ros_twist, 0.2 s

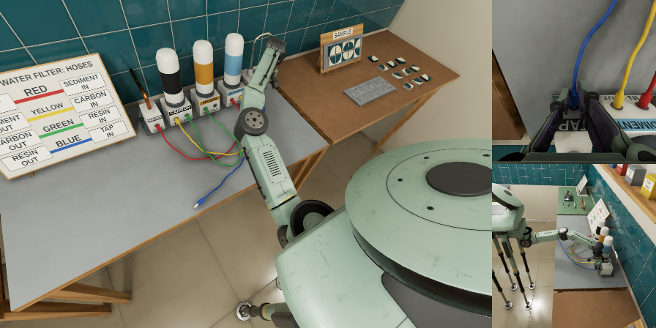R 857 -284 909, 16 1 -99, -2 100 1, 14. Base. Camera 196 289 1616, 42 -36 -83, -52 -84 11

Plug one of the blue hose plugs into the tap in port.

twist: {linear: {x: 0.020, y: 0.002, z: 0.001}, angular: {x: 0.00, y: 0.00, z: 0.00}}
gripper: {position: 0.000}
cmd_vel: {linear: {x: 0.000, y: 0.000}, angular: {z: 0.00}}
